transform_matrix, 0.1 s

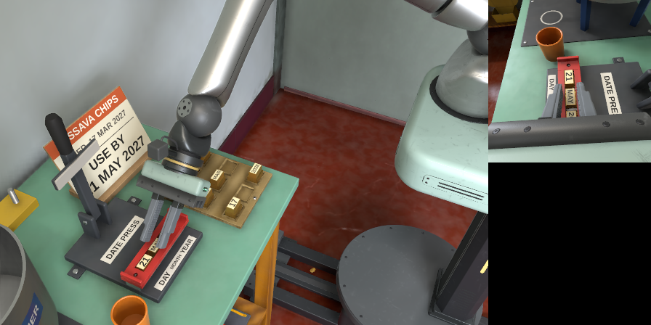R 461 518 62, 0 77 -64, 100 0 0, 21. Camera 114 899 767, 29 -62 -72, -90 -43 0
matrix: -0.002 1.000 0.001 0.461 0.637 0.001 0.771 0.518 0.771 0.002 -0.637 0.062; gripper: 0.021

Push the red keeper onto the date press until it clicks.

matrix: -0.003 1.000 0.001 0.461 0.637 0.001 0.771 0.517 0.771 0.003 -0.637 0.059
